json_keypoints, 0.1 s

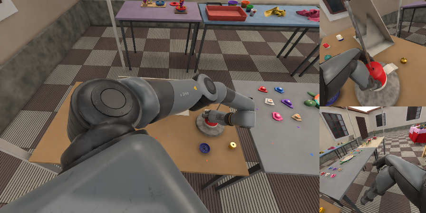R 422 -350 373, 47 58 -67, 81 -58 6, 96, tips 17 -13 122, 29 106 124, 6 107 125, -18 107 121. L 607 281 76, 33 25 -91, 60 -80 0, 57, tips 17 -9 123, 27 -81 125, 6 -83 124, -14 -43 56. Base. Head 56 52. Camera 92 62 778, 34 51 -79, 83 -55 0
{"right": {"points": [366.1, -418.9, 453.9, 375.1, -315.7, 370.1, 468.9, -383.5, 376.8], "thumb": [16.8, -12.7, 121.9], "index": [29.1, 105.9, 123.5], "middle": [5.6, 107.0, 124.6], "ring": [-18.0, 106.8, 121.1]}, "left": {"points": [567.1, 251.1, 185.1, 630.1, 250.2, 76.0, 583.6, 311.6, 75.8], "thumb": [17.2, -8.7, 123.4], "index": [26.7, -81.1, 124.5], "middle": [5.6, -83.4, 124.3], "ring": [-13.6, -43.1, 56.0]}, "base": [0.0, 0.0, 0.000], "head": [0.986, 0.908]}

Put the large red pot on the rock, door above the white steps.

{"right": {"points": [366.2, -418.8, 453.8, 375.1, -315.5, 370.0, 469.0, -383.4, 376.7]}, "left": {"points": [566.7, 251.3, 184.4, 625.2, 256.1, 75.2, 587.8, 305.6, 75.0], "thumb": [19.1, -34.7, 119.5], "index": [25.7, -67.4, 122.6], "middle": [5.6, -70.1, 121.8], "ring": [-13.4, -42.6, 56.4]}}
